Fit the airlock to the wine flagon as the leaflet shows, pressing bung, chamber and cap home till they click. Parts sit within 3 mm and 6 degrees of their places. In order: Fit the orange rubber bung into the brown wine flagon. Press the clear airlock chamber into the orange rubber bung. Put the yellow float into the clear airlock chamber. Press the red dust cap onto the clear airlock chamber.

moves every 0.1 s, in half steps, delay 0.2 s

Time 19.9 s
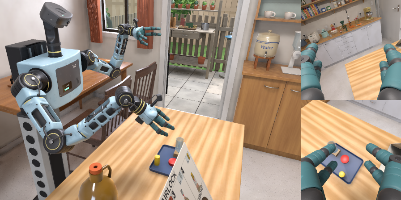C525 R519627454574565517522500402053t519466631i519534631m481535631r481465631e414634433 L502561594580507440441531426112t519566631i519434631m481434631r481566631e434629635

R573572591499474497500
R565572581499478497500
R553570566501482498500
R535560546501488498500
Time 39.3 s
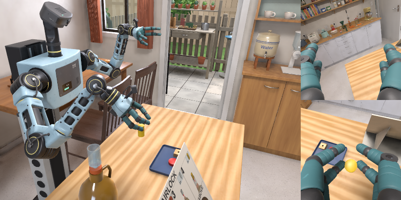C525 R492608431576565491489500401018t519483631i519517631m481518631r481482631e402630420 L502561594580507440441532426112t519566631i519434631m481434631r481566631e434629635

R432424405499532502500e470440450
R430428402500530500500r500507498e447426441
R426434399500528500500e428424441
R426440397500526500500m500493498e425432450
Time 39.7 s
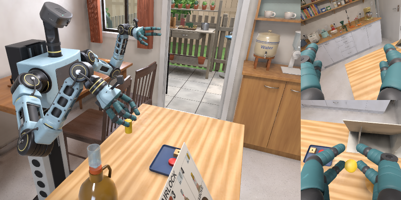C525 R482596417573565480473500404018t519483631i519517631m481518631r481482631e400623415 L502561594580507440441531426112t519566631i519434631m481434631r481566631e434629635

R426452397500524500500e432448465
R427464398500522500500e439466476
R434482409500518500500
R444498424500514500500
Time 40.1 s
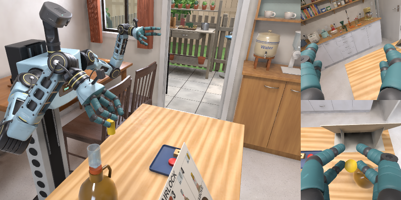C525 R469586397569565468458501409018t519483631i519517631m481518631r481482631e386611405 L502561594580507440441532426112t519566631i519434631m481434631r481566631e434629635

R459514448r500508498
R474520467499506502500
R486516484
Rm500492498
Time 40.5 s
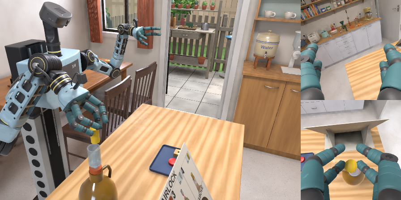C525 R461587386567565465453501412018t519483631i519517631m481518631r481482631e378612405 L502561594580507440441532426112t519566631i519434631m481434631r481566631e434629635

hold
hold
R497500501
Rm500492497r500508497
R499502502
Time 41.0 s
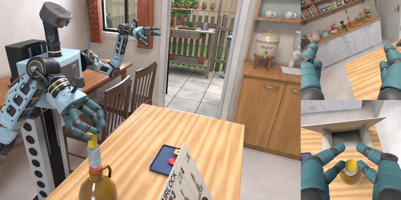C525 R461589386566566464452500412018t519483631i519517631m481518631r481482631e377613405 L502561594580507440441532426112t519566631i519434631m481434631r481566631e434629635

R500508504
R501514506
R500522504m500491497
R498526503
R496530502
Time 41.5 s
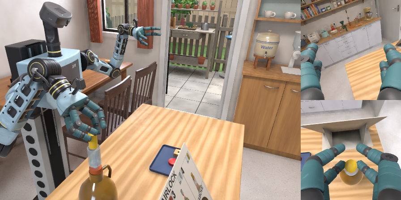C525 R461591386566566464452500412018t519483631i519517631m481518631r481482631e377614405 L502561594580507440441532426112t519566631i519434631m481434631r481566631e434629635

R496530500r500509497
R496528500
R496522500
R497516501
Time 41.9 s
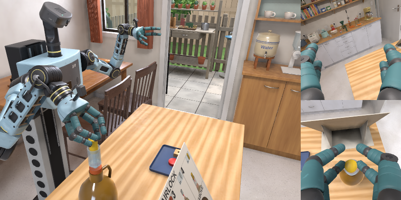C525 R461596386566565464452500412018t519483631i519517631m481518631r481482631e376619407 L502561594580507440441532426112t519566631i519434631m481434631r481566631e434629635

R499510502
hold
hold
R497500501
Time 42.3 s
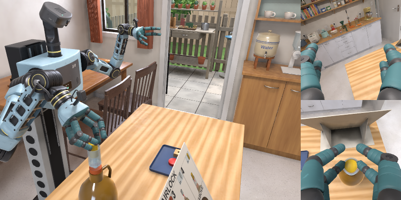C525 R461598386566566464452500412018t519483631i519517631m481518631r481482631e375620407 L502561594580507440441532426112t519566631i519434631m481434631r481566631e434629635

hold
Rm500490497
Rt500494500i500506500m500497498r500503498
Rt500482500i500518500m500511499r500489499
Rt500475500i500526500m500524499r500476499
Rm500527499r500473499
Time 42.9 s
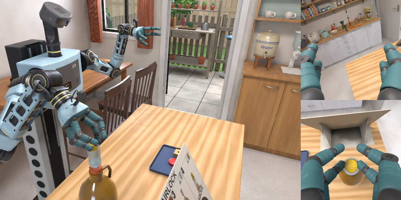C525 R461598386566566464452500412029t519477631i519522631m481519631r481481631e375621407 L502561594580507440441532426112t519566631i519434631m481434631r481566631e434629635

Rm500519500r500481500
hold
Rm500503501r500498501
Rt500499500
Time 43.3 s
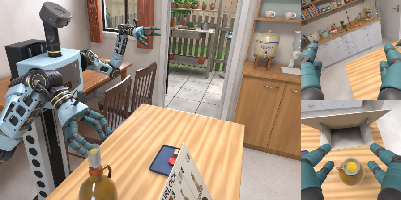C525 R461598386566566464452500412070t519457631i519543631m481543630r481457630e375621407 L502561594580507440441532426112t519566631i519434631m481434631r481566631e434629635

hold
Rm500499500
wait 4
R496498502
hold
hold
hold
R505486508t500504500i500495500m500495500r500505500
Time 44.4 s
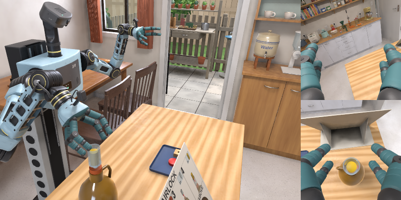C525 R461598386566566464452500412071t519456631i519543631m481544631r481456631e375621407 L502561594580507440441532426112t519566631i519434631m481434631r481566631e434629635

R514474518500498500500
R533468537498494499500t500504500
R549472557499488497500t500506500i500490500m500491500r500509500
R566486575499484497500t500501500i500499500m500499500r500501500
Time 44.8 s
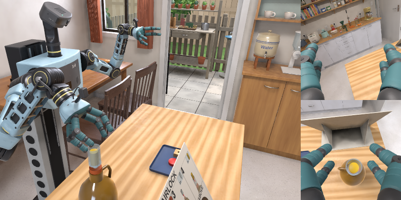C525 R463595389566566464453500412064t519460631i519540631m481540631r481460631e377617406 L502561594580507440441532426112t519566631i519434631m481434631r481566631e434629635

R578504587501480498500
R584522593501478498500t500499500
R584538593501476498500
R582550591501474498500e549524524
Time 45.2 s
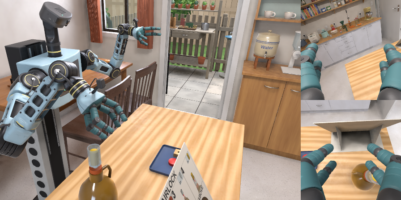C525 R476595402570565471461500408060t519461631i519538631m481538631r481462631e387616407 L502561594580507440441532426112t519566631i519434631m481434631r481566631e434629635

R579558589501470498500
R577564588501470498500
R575570584499468497500
R574574582499468497500
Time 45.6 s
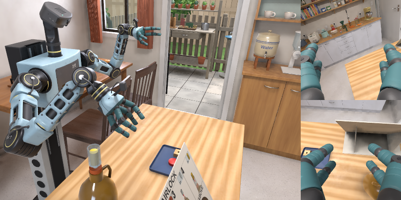C525 R488603416573566480474500404061t519462631i519538631m481538631r481462631e394619410 L502561594580507440441532426112t519566631i519434631m481434631r481566631e434629635

R572580581501468498500
R569582579501468498500
R567586577501468498500
R565588576500468496500
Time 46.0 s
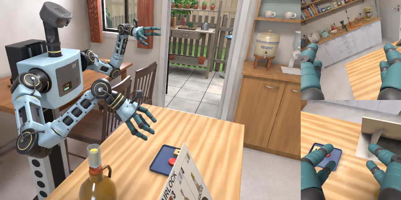C525 R502617431575565495493500400061t519462631i519538631m481538631r481462631e401626417 L502561594580507440441532426112t519566631i519434631m481434631r481566631e434629635

R565590574500468496500
R561592572501470498500
R561596569501470498500
R559598568501472498500e528522541
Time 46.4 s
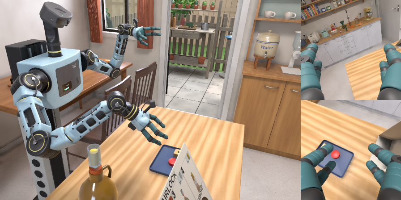C525 R513632444576565509512500401061t519462631i519538631m481538631r481462631e405631424 L502561594580507440441532426112t519566631i519434631m481434631r481566631e434629635

R556602566501474498500e530518542
R553604562499476497500
R549606557499478497500
R540600549501482498500
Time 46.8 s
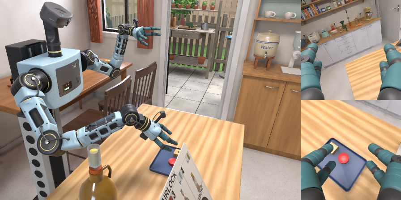C525 R524649455573565521527500404061t519462631i519538631m481538631r481462631e411634431 L502561594580507440441531426112t519566631i519434631m481434631r481566631e434629635

R532590539501488498500
R519574526501492498500
R510556514
R501534506
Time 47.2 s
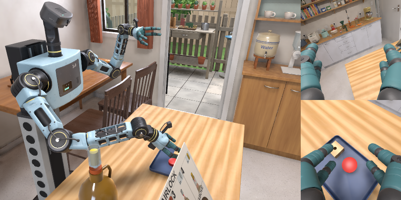C525 R530664463572564527535500406061t519462631i519538631m481538631r481462631e415637438 L502561594580507440441531426112t519566631i519434631m481434631r481566631e434629635

hold
hold
hold
hold
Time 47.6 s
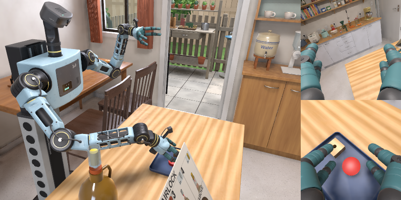C525 R531669464572564528536500407061t519462631i519538631m481538631r481462631e415638440 L502561594580507440441531426112t519566631i519434631m481434631r481566631e434629635

R503510499
R504520500
R504532500
R501538498
R498538499
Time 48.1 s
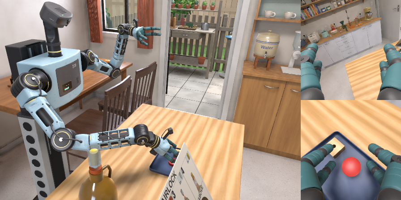C525 R532672464572564528536500407061t519462631i519538631m481538631r481462631e416638441 L502561594580507440441531426112t519566631i519434631m481434631r481566631e434629635

R498530499
R497518498
R497508498
hold
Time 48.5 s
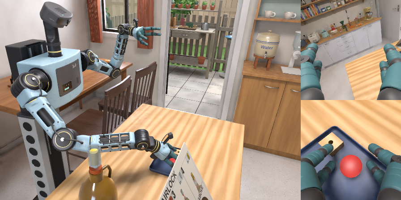C525 R532677464572564528536500407061t519462631i519538631m481538631r481462631e416639442 L502561594580507440441531426112t519566631i519434631m481434631r481566631e434629635

Rt500506500i500494500m500494500r500506500
Rt500512500i500488500m500488500r500512500
Rt500512500i500488500m500488500r500512500
Rt500504500i500496500m500496500r500504500
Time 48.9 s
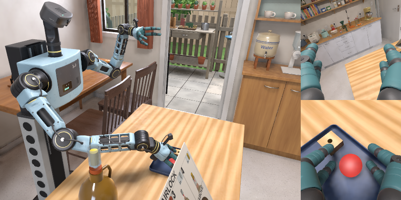C525 R532677464572564528536500407056t519464631i519536631m481536631r481464631e416639443 L502561594580507440441531426112t519566631i519434631m481434631r481566631e434629635

Rt500507498i500489498m500489498r500511497
Rt500514495i500478493m500476493r500524492
Rt500523491i500466486m500464485r500536485
Rt500518493m500464485r500535485
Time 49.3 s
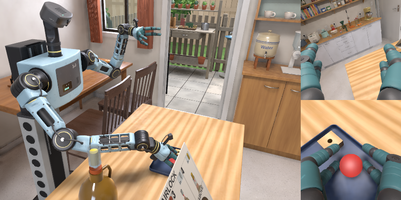C525 R532677464572564528536500407028t519478630i519521629m481528631r481472631e416639443 L502561594580507440441531426112t519566631i519434631m481434631r481566631e434629635

Rt500506498i500490496m500470489r500530489
Rt500486506i500521509m500496500r500504500
Rt500486506m500495500r500505500
Rm500494500r500506500
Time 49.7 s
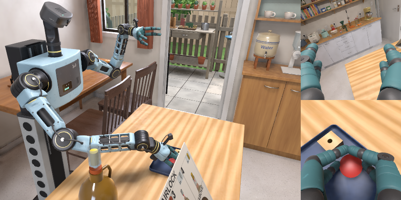C525 R532677464572564528536500407000t519490625i519503623m481528631r481472631e416639443 L502561594580507440441531426112t519566631i519434631m481434631r481566631e434629635

Rm500492500r500508500
Rm500491500r500509500
Rm500490499r500510499
Rm500489498r500511498
Rm500488497r500512498
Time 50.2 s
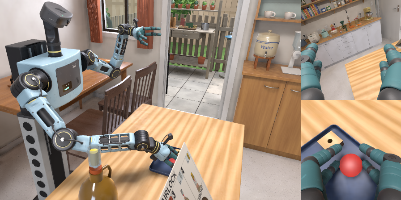C525 R532677464572564528536500407030t519477631i519523631m481528632r481472632e416639443 L502561594580507440441531426112t519566631i519434631m481434631r481566631e434629635

Rr500513497
Rm500487497r500514497
Rm500486496r500515496
Rr500516496
Rm500485496r500517496
Rm500484495r500517495
Rm500483495r500518495
R498492499m500482495r500519494
R498478499r500519494
R498458496m500481494r500520494
R494436494500504500500m500480494
R489412488500508500500m500479494r500521493
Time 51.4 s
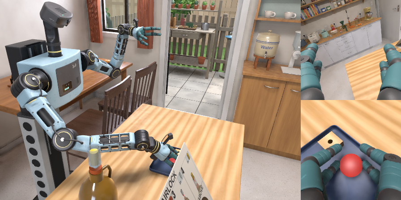C525 R532676464572564528536500407030t519477631i519523631m481528632r481472632e416639442 L502561594580507440441531426112t519566631i519434631m481434631r481566631e434629635

R479394480500512500500m500478493r500522493e492482464
R470382469500516500500e487480457
R461378461500520500500m500477493r500523492e484478454
R453382451500522500500m500476492r500524492
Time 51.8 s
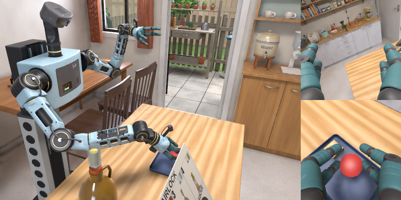C525 R530661461573564524531500405030t519477631i519523631m481528632r481472632e414636437 L502561594580507440441531426112t519566631i519434631m481434631r481566631e434629635

R445386444500524500500
R439392438500524500500m500475492r500525491
R435396434500526500500m500474491r500526491
R433400430500528500500m500473491
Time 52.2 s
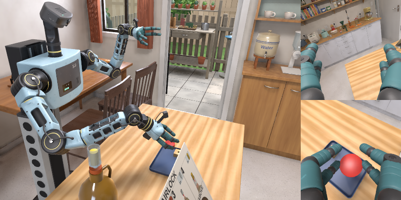C525 R522641453576564514519500402030t519477631i519523631m481528632r481473632e410633429 L502561594580507440441531426112t519566631i519434631m481434631r481566631e434629635

R431406426502530501500r500527490
R427410424502530501500m500472490
R425414420500530500500m500471490r500528490e470466458
R423418419500530500500r500529489
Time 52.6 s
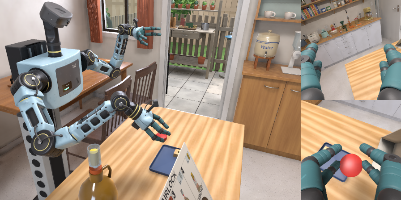C525 R513627443577564503505500400030t519477631i519523631m481528632r481473632e406630424 L502561594580507440441531426112t519566631i519434631m481434631r481566631e434629635

R422422418499530502500m500470489
R418426416501530503500m500469489r500530489
R418428413499530502500m500469488r500530488
R416432412500528500500m500468488r500531488
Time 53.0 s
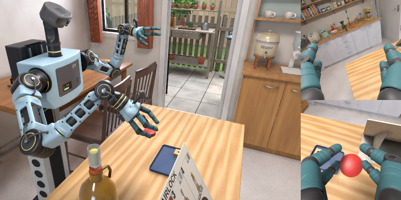C525 R500613429577563490487500401030t519477631i519523631m481528632r481473632e401625417 L502561594580507440441532426112t519566631i519434631m481434631r481566631e434629635

R414438411500528500500m500467488
R413444410502526501500m500467487r500532487
R410448406501526503500m500466487e445466470
R410456406499524502500m500465486r500533486
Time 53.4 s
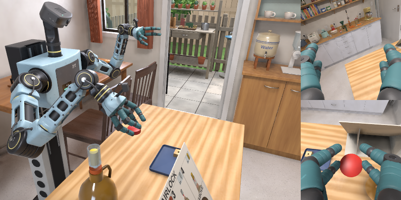C525 R487601414574563478471500404030t519477631i519523631m481528632r481473632e394620411 L502561594580507440441532426112t519566631i519434631m481434631r481566631e434629635

R410466406499522502500r500534486
R416482412499518502500m500464485
R424496422499514502500r500535485
R441510439500510500500m500463485
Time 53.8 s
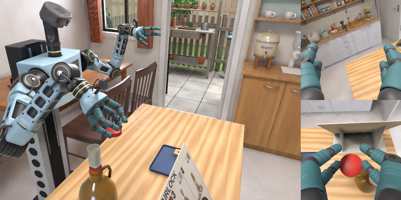C525 R472594398570564468458500409030t519477631i519523631m481528632r481473632e384616407 L502561594580507440441532426112t519566631i519434631m481434631r481566631e434629635

R461520461m500463484r500536484
R478520479499504502500m500462484
Rm500462483r500537484
Rm500461483r500537483
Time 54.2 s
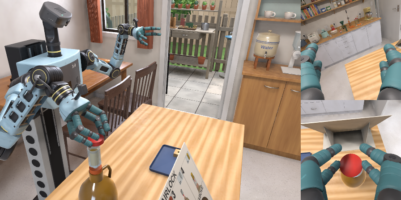C525 R461595387568564464453501412030t519477631i519523631m481527632r481473632e375619407 L502561594580507440441532426112t519566631i519434631m481434631r481566631e434629635

R496502500m500461482r500538483
Rm500460482
Rr500539482
Rm500459481
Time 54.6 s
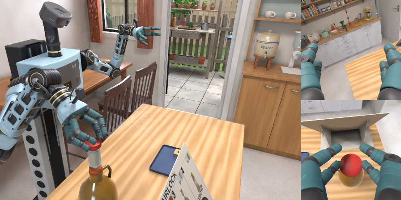C525 R461596386567564463452500412030t519477631i519523631m481527632r481473632e374620407 L502561594580507440441532426112t519566631i519434631m481434631r481566631e434629635

Rr500540481
R499504502
R498508503
R498512503r500541481
R498512503
R499512502
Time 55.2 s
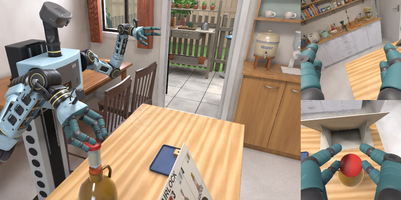C525 R461597386567564463452500412030t519477631i519523631m481527632r481473632e374621407 L502561594580507440441532426112t519566631i519434631m481434631r481566631e434629635

R497512501
R497512501
R497512501
R499512502
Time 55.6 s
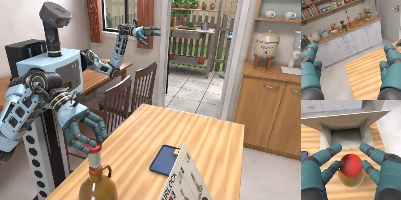C525 R461599386567564463452500412030t519477631i519523631m481527632r481473632e374622408 L502561594580507440441532426112t519566631i519434631m481434631r481566631e434629635

R499510502
R499512502
R498516499
R498518499
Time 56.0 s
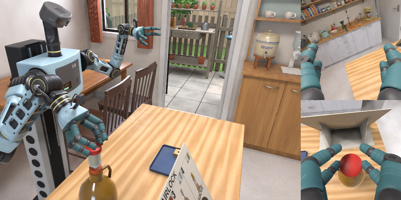C525 R461601386567564463452500412030t519477631i519523631m481527632r481473632e373624409 L502561594580507440441532426112t519566631i519434631m481434631r481566631e434629635

R498500499500500500500
hold
hold
R498500499
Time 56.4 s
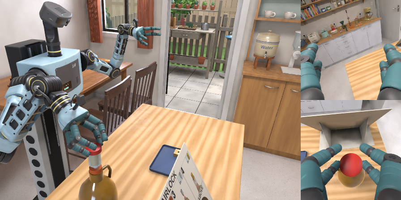C525 R460601386568563462452499412030t519477631i519523631m481527632r481473632e373624409 L502561595580507440441531426112t519566631i519434631m481434631r481566631e434629635

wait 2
R498500499502500501500t500493500i500507500m500465484r500535484
Rt500481500i500519500m500476490r500524490
Rt500470500i500530500m500489498r500510498
Rm500494500r500506500
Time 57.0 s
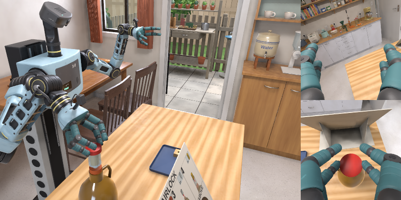C525 R461601386567564463452500412032t519476631i519524631m481527632r481473632e373624409 L502561594580507440441532426112t519566631i519434631m481434631r481566631e434629635

Rm500499501r500501501
Rm500504501r500496501
Rm500509501r500492501
Rm500513500r500488500
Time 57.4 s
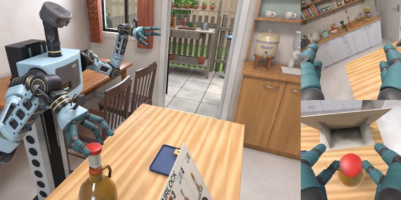C525 R460601386567564463452500412090t519446631i519552631m481529632r481471632e374623409 L502561594580507440441532426112t519566631i519434631m481434631r481566631e434629635

Rm500519499r500482499
Rm500518499r500482499
Rm500514499r500486499
Rm500508499
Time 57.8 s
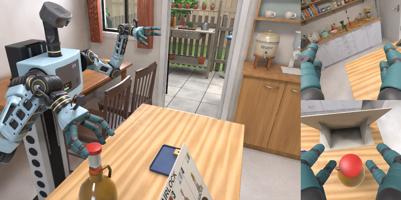C525 R461601386567564463452500412092t519446631i519554631m481543632r481457632e374624409 L502561594580507440441532426112t519566631i519434631m481434631r481566631e434629635

R499498502r500496499
R495484504
R487468506
R469452516
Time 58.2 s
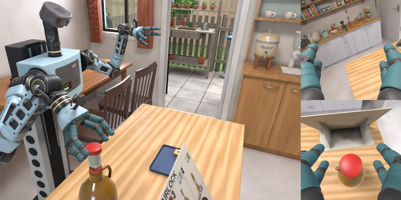C525 R461601386567564463452500412092t519446631i519554631m481554631r481447632e374623408 L502561594580507440441532426112t519566631i519434631m481434631r481566631e434629635

R450446527
R428448540e475476491
R411454548e451474491
R410464550e445476494
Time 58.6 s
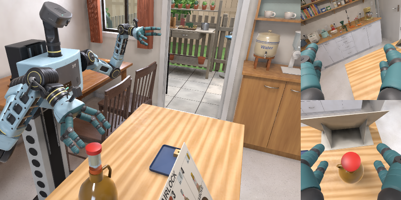C525 R457595388567564463452500412092t519446631i519554631m481554631r481446631e374621407 L502561594580507440441532426112t519566631i519434631m481434631r481566631e434629635

R417472545e450482497
R437480536e459484498
R452486527e468486499
R471492517
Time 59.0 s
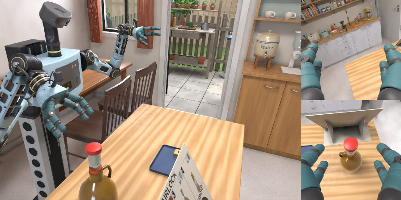C525 R443588396568563463452500412092t519446631i519554631m481554631r481446631e366618406 L502561594580507440441532426112t519566631i519434631m481434631r481566631e434629635

hold
hold
hold
hold
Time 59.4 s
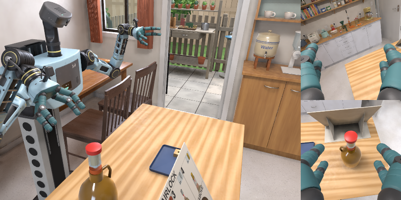C525 R437586399567564463452500412092t519446631i519554631m481554631r481446631e362616406 L502561594580507440441532426112t519566631i519434631m481434631r481566631e434629635

hold
hold
hold
hold
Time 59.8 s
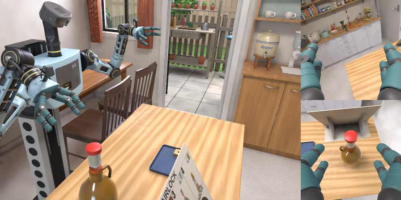C525 R437586399567564463452500412092t519446631i519554631m481554631r481446631e362616406 L502561594580507440441532426112t519566631i519434631m481434631r481566631e434629635

hold
hold
hold
